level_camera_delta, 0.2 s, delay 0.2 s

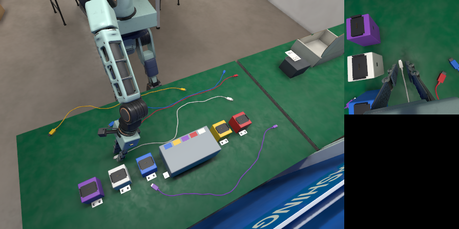R -187 740 239, -33 92 -19, -51 -1 86, 27. Base. Camera 764, 4 86 51, 100 -5 0

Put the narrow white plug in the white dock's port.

R499501499500500500473 B500500500
